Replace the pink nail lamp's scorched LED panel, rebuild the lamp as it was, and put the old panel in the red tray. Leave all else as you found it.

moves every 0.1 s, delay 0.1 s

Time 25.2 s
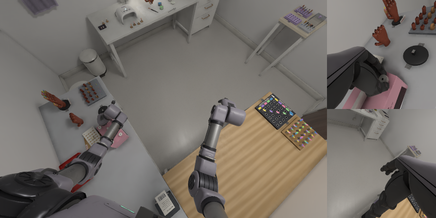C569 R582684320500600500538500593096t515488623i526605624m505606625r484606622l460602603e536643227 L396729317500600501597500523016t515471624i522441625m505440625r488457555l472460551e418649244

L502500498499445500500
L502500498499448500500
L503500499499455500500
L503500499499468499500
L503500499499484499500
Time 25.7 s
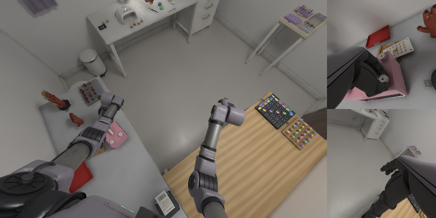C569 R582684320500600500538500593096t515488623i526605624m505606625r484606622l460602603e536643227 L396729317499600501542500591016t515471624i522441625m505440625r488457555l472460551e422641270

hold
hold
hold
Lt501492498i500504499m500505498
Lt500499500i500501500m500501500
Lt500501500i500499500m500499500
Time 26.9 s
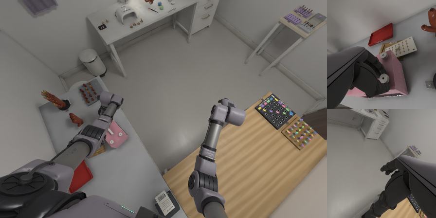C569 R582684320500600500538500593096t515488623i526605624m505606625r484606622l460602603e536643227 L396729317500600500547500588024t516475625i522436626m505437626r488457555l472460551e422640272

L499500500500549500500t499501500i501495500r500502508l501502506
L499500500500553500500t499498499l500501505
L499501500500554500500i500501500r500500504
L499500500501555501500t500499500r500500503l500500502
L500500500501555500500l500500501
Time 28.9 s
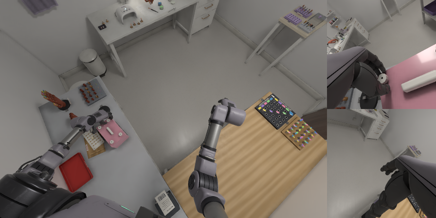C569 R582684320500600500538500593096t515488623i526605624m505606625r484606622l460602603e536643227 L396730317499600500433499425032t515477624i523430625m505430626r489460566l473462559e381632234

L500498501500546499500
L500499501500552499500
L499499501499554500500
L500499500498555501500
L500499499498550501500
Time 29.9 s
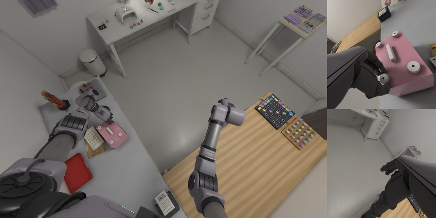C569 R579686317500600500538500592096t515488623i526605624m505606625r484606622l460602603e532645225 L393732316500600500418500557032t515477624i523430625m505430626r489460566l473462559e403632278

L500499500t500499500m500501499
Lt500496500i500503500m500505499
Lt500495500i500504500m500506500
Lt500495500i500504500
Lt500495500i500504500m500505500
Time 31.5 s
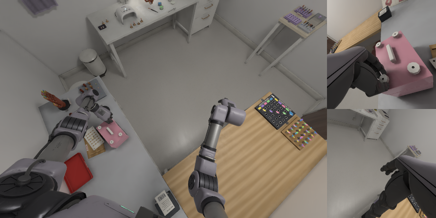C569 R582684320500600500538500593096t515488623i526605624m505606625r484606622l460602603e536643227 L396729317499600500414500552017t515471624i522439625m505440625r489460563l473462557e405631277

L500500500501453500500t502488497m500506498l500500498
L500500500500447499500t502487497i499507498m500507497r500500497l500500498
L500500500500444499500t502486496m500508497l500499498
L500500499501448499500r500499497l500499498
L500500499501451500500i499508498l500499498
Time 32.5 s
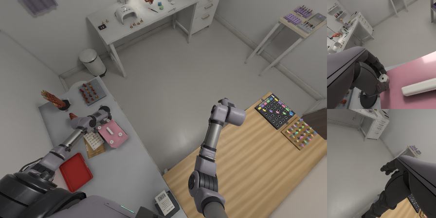C569 R582684320500600500538500593096t515488623i526605624m505606625r484606622l460602603e536643227 L396729317500600499452499412016t514470624i522439625m505440625r488459557l472460551e382634231

L500500500501466501500
L500500500501466501500
L500500500501463501500
L500500500500458501500
L500500500500452501500
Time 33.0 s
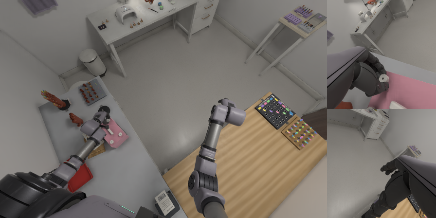C569 R582684320500600500538500593096t515488623i526605624m505606625r484606622l460602603e536642227 L396729317500600499513499401016t514470624i522439626m505440626r488458556l472460550e393641223

L500500499501449501500
L500500499500446501500
L500500499500446501500
L500500499499445501500
L500500499499444500500
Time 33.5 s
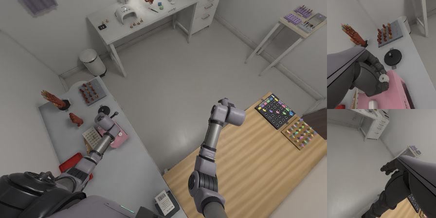C569 R582684320500600500538500593096t515488623i526605624m505606625r484606622l460602603e536643227 L396729317500600501588500452016t515470624i522439626m505441625r488458556l472460550e410648230

L500500499499445500500
L500500499499445501500
L500500499499444500500
L501500499499445500500
L501500499498448500500
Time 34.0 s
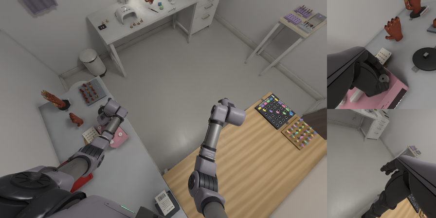C569 R582684320500600500538500593096t515488623i526605624m505606625r484606622l460602603e536643227 L395729317500600501586499550016t515471624i522439625m505441625r488458556l472460550e421647254

L501499499498455500500
L501499499499466500500
L501500499500482500500t502487497i499507498r500499500
Lt502491498i500505498m500505497
hold
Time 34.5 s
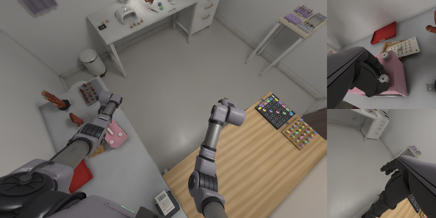C569 R582684320500600500538500593096t515488623i526605624m505606625r484606622l460602603e536643227 L396729316499600500534500594016t515471624i522440625m505441625r488458556l472460550e422639273

L500500500499500499500t501490498
hold
L501500500500500500500
hold
hold
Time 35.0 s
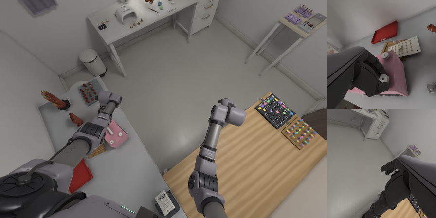C569 R582684320500600500538500593096t515488623i526605624m505606625r484606622l460602603e536642227 L396729316500600500534500594016t515472625i522439625m505441624r488457556l472460550e422638274

Lt500493498i500503499m500503499
L500500500t500498500i500501500m500501500
Lt500501500i500499500m500499500
hold
Lt500501500i500499500m500499500
L500500500500502500500t500501500i500499500m500499500
L500500500500514500500t500504500i500496500m500496500
L500500500500528500500t500506500i501493500m500491500r500502504l500501503
L499500499500541500500t500503500m500491500r500503506l501503505
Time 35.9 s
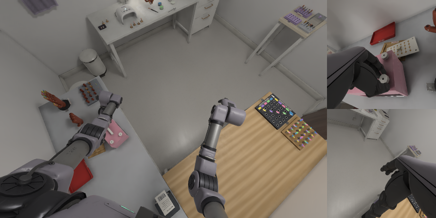C569 R582684320500600500538500593096t515488623i526605624m505606625r484606622l460602603e536642227 L396729317500600500542500591022t515474625i522436625m505438625r488457556l472460550e422640272

L499500500500550500500r500503507l501502506
L500501500500554500500i500498500m500498500r500501505l500501505
L500501501501555500500t500499499r500500504l500500504
L499500501501555500500
L500500500501555500500t500499500r500500502
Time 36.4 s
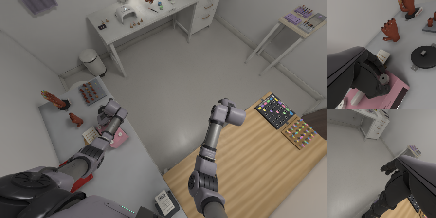C569 R582684320500600500538500593096t515488623i526605624m505606625r484606622l460602603e536642227 L395729317500600499597500525032t515477625i523430625m505430625r489460564l473462558e419648248

L501500500501554500500
L500500500501554500500
L500500501501555499500
L500500501501555499500
L500500500501552499500
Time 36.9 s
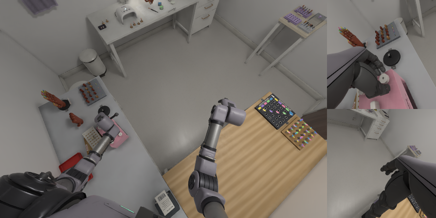C569 R582684320500600500538500593096t515488623i526605624m505606625r484606622l460602603e536642227 L396729317499600499572500431032t515476625i523430625m505430625r489460566l473462559e405647226

L500500500501549499500
L500499500501544499500
L500499501500538499500
L499499501500534499500
L499499501500532499500
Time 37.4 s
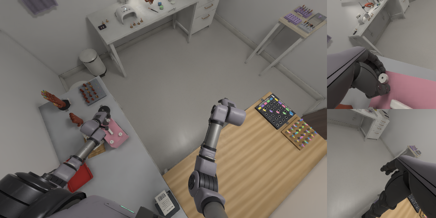C569 R582684320500600500538500593096t515488623i526605624m505606625r484606622l460602603e536642227 L396729317499600500495499400032t515476625i523430625m505430625r489460566l473462559e390639223

L499500500500533499500
L500500500499533500500
L500499500499534500500
L500499500499537499500
L500499501500540499500
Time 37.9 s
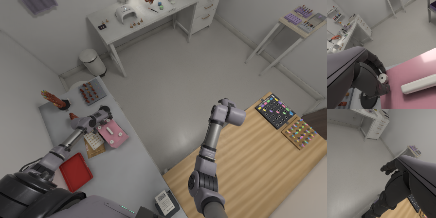C569 R582684320500600500538500593096t515488623i526605624m505606625r484606622l460602603e536643227 L396729316499600500438499421032t515476625i523430625m505430625r489460566l473462559e381632234

L500498502500545499500
L500499501499551499500
L499499501499554500500
L499499500499555500500
L500500499498551500500
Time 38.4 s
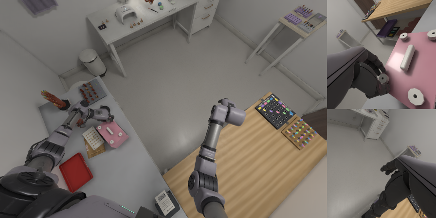C569 R582684320500600500538500593096t515488623i526605624m505606625r484606622l460602603e536643227 L396729317499600501400499495032t515476625i523430625m505430625r489460566l473462559e388633256

L501499500498542500500
L501498499498528501500
L500499498498514501500
hold
hold
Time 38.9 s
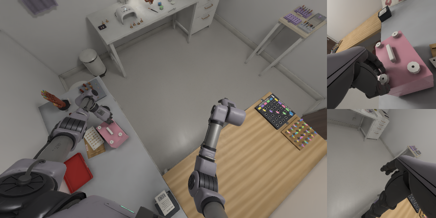C569 R582684320500600500538500593096t515488623i526605624m505606625r484606622l460602603e536643227 L396729316501600501417500556032t515476625i523430625m505430625r489460566l473462559e406630278

L501499500
hold
hold
hold
Lt500496500i500503500m500503500
Lt500494500i500505500m500504500
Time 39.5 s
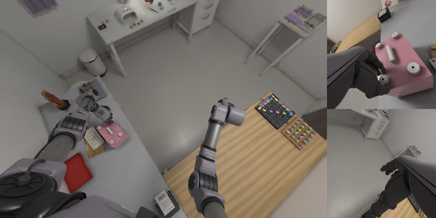C569 R582684320500600500538500593096t515488623i526605624m505606625r484606622l460602603e536642227 L396729316500600500417500556032t515476625i523430625m505430625r489460566l473462559e406630278

Lm500504500
Lt500495500i500505500m500504500
Lt500500499i500505500m500504500
Li500505500m500504500
Li500505500m500504500
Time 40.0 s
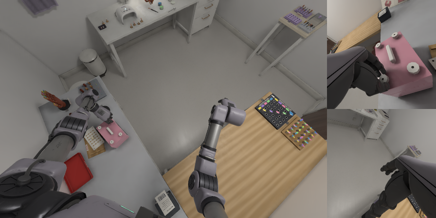C569 R582684320500600500538500593096t515488623i526605624m505606625r484606622l460602603e536642227 L396729316500600500417500556021t515472625i522437625m505436625r489460566l473462559e406630278

Li500505500m500504500
Lt500501500i500501500m500505500
Lt500498500i500502499m500501500
Lt501492498i500504498m500502498r500500498l500500499
Lt501486497i499507498m500504498r500500497l500500497
L499500501500493500500t501490498i500505499m500503498
L499500501500479500500m500504498r500500497
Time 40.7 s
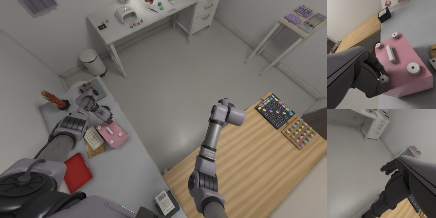C569 R582684320500600500538500593096t515488623i526605624m505606625r484606622l460602603e536642227 L396729316500600500417500556017t515472624i522441625m505440625r489460564l473462558e406630278

L500501501501465501500i500506498r500500497l500500498
L500500501501454500500t501491498i499508498m500506498l500500498
L500500501501447499500t501490497i499508497r500500497l500500498
L500500501501444499500t501488497i499509497m500507498l500499498
L500500500501447500500r500499497l500499498
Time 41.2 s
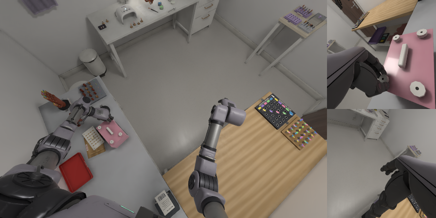C569 R582684320500600500538500593096t515488623i526605624m505606625r484606622l460602603e536642227 L396729317499600499400499493016t515471624i522440626m505440625r489460560l473462554e388633256

L499500500501453500500l500499498
L498500500501456500500r500499498l500499498
L498500500501461500500
L499500500501464500500
L499500500501466500500m500506497r500499499l500499499
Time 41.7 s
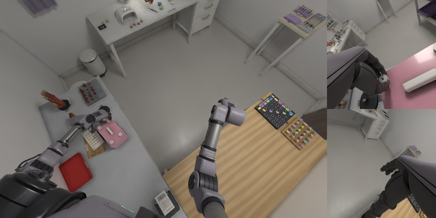C569 R579686317500600500538500592096t515488623i526605624m505606625r484606622l460602603e532645225 L393731316499600499439499421016t515471624i522440625m505440625r488459557l472460551e376634233

L499500499501466500500
L499500499501466501500
L499500500501467501500
L500500500501465501500
L500500500500459500500
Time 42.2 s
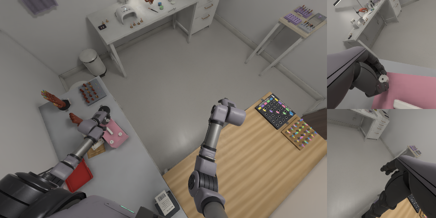C569 R582684320500600500538500593096t515488623i526605624m505606625r484606622l460602603e536643227 L396729317500600499498499400016t514471624i522440625m505439625r488458556l472460550e390639223

L500501500500453500500
L500501500500449501500
L500500499500446501500
L500500499500444501500
L500500499500444501500
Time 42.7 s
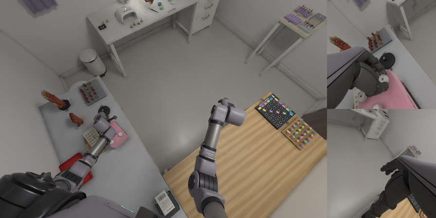C569 R582684320500600500538500593096t515488623i526605624m505606625r484606622l460602603e536642227 L395729317501600500574499432016t514471624i522440625m505439625r488458556l472460550e405646226

L501500499499444501500
L501500499499444501500
L501500499499445500500
L502500498499446500500
L502500499499445500500
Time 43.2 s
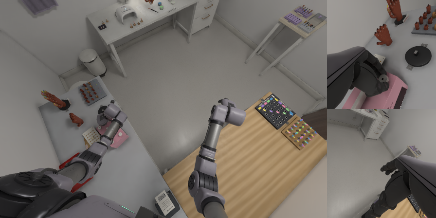C569 R582684320500600500538500593096t515488623i526605624m505606625r484606622l460602603e536643227 L395729317500600501596500528016t514471624i522440625m505440625r488458556l472460550e419648248

L502500499498446500500
L503500499498453499500
L503500499499462499500t503488496r500499500
L503500499499478500500
hold
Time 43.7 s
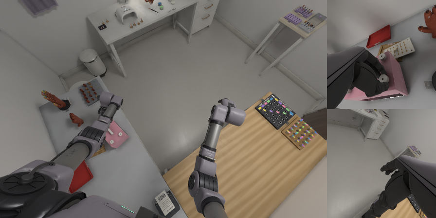C569 R582684320500600500538500593096t515488623i526605624m505606625r484606622l460602603e536643227 L395729317500600500540500592016t515471624i522440625m505440625r488458556l472460550e422640272

L502500500
hold
Lt500491498i499506498m500504499
Lt500497499i500502499m500501499
Lt500501500i500499500m500499500
hold
Lt500501500m500499500
Lt500501500i500499500
L501500500500502500500t500503500i500497500m500497500
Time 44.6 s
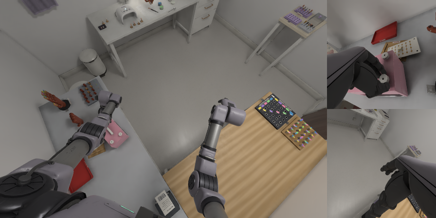C569 R582684320500600500538500593096t515488623i526605624m505606625r484606622l460602603e536642227 L395729316499600499534501594019t516472624i522438626m505438625r488457556l472460550e422638274

L501500500500514500500t500506500i501492499m500492500r500501503l500501502
L500500500500528500500t499505500i501490499r500502506l501502505
L499501499500541500500t499502500i501493499r500503507l501502506
L498501500501549500500i500498500r500502506l501502506
L499500500501553500500r500501504l500501504
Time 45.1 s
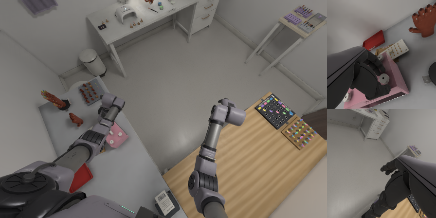C569 R582684320500600500538500593096t515488623i526605624m505606625r484606622l460602603e536642227 L395729317500600499566501575033t516478624i523428625m505431625r489459561l473462555e422644264

L499500500500555500500
L499500500500555500500r500500502l500500501
L499500500501555500500i500501500r500500501l500500501
L500500500501555500500
L500500501501556500500
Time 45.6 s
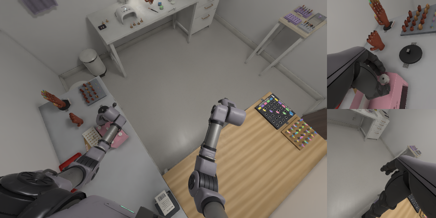C569 R582684320500600500538500593096t515488623i526605624m505606625r484606622l460602603e536642227 L395729317500600499599500485033t515477624i523429625m505430625r489460566l473463559e415649238

L500500501501555499500
L500500500501555499500
L500500500501552499500
L500499500501548499500
L500499501501543499500
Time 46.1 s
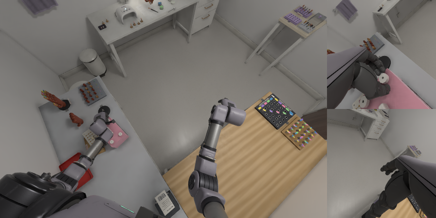C569 R582684320500600500538500593096t515488623i526605624m505606625r484606622l460602603e536642227 L395729317499600499540500408032t515477624i523430625m505430625r489460566l473463559e398643223

L499499501501537499500
L499500501500534499500
L499500500500534500500
L499500500500532500500
L500500500499533500500
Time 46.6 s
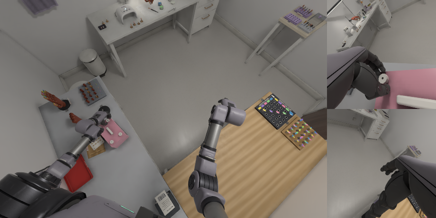C569 R582684320500600500538500593096t515488623i526605624m505606625r484606622l460602603e536642227 L395729317499600500471500404032t515477624i523430625m505430625r489460566l473463559e386636226

L500499500499534500500
L500498500499537499500
L500499500499541499500
L500498502499545499500
L500499501499550499500
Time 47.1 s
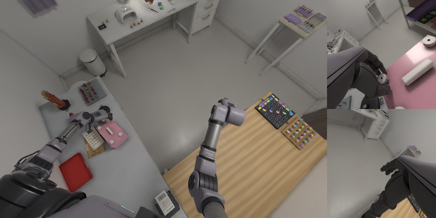C569 R582684320500600500538500593096t515488623i526605624m505606625r484606622l460602603e536642227 L395729316499600500418499442032t515477624i523430625m505430625r489460566l473463559e380631241

L499499500499554500500
L499500500499554500500
L500500499498551500500
L501499500498543501500
L501498499498529501500
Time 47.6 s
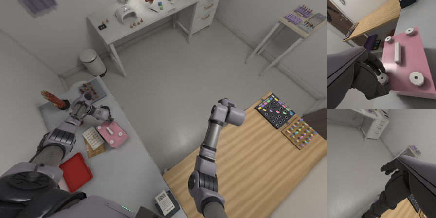C569 R582684320500600500538500593096t515488623i526605624m505606625r484606622l460602603e536642227 L395729317500600502405500532032t515477624i523430625m505430625r489460566l473463559e397632268

L500499498498513501500
L499499498
hold
hold
hold
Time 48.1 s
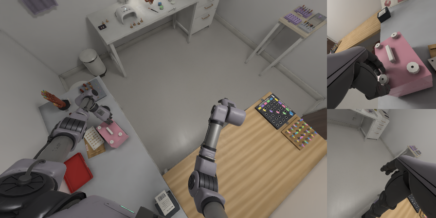C569 R582684320500600500538500593096t515488623i526605624m505606625r484606622l460602603e536642227 L395729316500600500417500556032t515477624i523430625m505430625r489460566l473463559e405631277

Lt500498500i500502500m500503500
Lt500497500i500504500m500504500
Lm500504500
Lt500497500i500504500m500504500
Li500504500m500504500
Lt500497500m500504500
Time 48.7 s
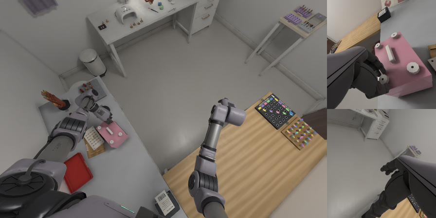C569 R582684320500600500538500593096t515488623i526605624m505606625r484606622l460602603e536642227 L395729316500600500417500556025t515474624i522434625m505435625r489460566l473463559e405631278

Li500504500m500505500
Lt500497500i500504500m500505500
Lt500502500i500504500m500502500
Li500504500m500499499
Lt500497500i500501500m500502499
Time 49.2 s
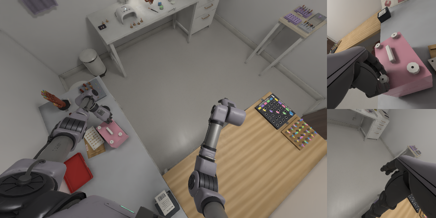C569 R582684320500600500538500593096t515488623i526605624m505606625r484606622l460602603e536642227 L395729316500600500417500556019t515474624i522440625m505439625r489460566l473463559e405631277

Lt500490498i500503498m500505498r500500498l500500498
Lt500489498i500503498m500506498r500500497
Li500504498l500500497
L500500501500493500500m500506498r500500497
L500500501500480500500r500500497l500500498
L500501501501465500500l500500498
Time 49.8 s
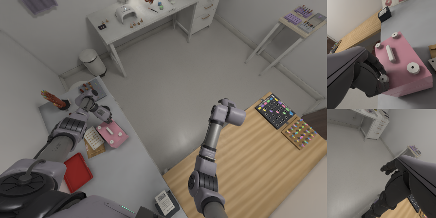C569 R582684320500600500538500593096t515488623i526605624m505606625r484606622l460602603e536642227 L395729316500600500415500552016t515471624i522440624m505440625r489460563l473463557e404631276

L500500501501454500500t501490498i500505499m500507498r500500497l500500498
L500499501501447499500t501489497i500506499m500508497l500500498
L500500501501445499500t501487497m500509497r500499497l500499498
L500500501501448499500i499507498l500499498
L499500500501452500500r500499498l500499498
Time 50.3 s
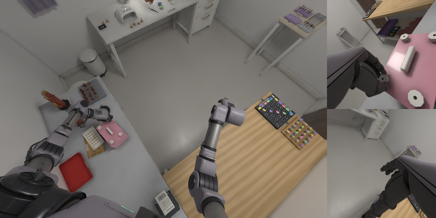C569 R582684320500600500538500593096t515488623i526605624m505606625r484606622l460602603e536642227 L396729317499600499404499473016t515471624i522440625m505440625r489460558l473462554e384632250

L498501500501456500500t501487496i500506498r500499499
L498501500501461500500
L498501500501464500500r500499499l500499499
L498500500501466500500
L498500500501467501500
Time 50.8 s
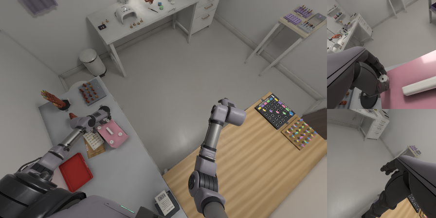C569 R582684320500600500538500593096t515488623i526605624m505606625r484606622l460602603e536642227 L396729317500600499451499413016t516471624i522440625m505440626r488458556l473461551e381633231

L499501500501467501500
L499500500501467501500
L499500500500464501500
L499501500500458501500
L499501499500454501500
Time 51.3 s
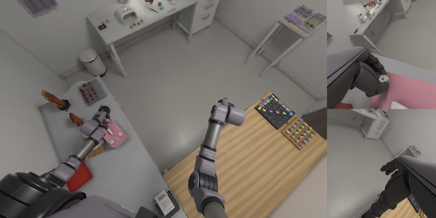C569 R582684320500600500538500593096t515488623i526605624m505606625r484606622l460602603e536643227 L396729317500600499511499401016t515471624i522440625m505440626r488458556l472461551e392640223

L499501499500449501500
L499501499500446501500
L499500499500445501500m500509495r500499500l500499500
L499500499499445501500
L500501499499446500500
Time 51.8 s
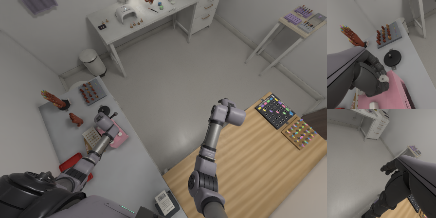C569 R582684320500600500538500593096t515488623i526605624m505606625r484606622l460602603e536643227 L395729317501600501586500450016t515471624i522440625m505440626r488458556l472460551e408648229

L500500498499444500500
L500500498498445500500
L501500499498444500500
L501500499498444500500
L502500498498447500500
